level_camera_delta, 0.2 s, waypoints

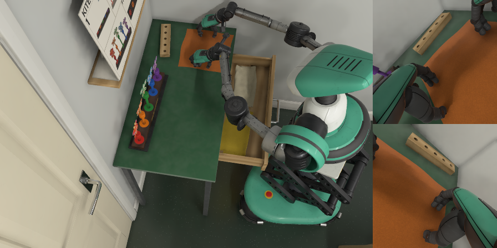R 78 1518 1281, 1 100 4, -97 0 24, 52, tips 15 14 124, 23 80 125, 6 80 125, -10 40 66, -22 39 60. L 43 1518 1093, 1 100 3, 91 1 -41, 52, tips 15 -14 124, 24 -80 125, 6 -81 125, -10 -40 66, -21 -39 59. Base. Camera 2293, -2 89 45, 100 2 0

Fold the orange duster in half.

R500504500500500499483t500505500i501495500m500495500r500500500l500500500 L500504500500500500483t500495500i500505500m500505500r500500499l500500500 B500500500
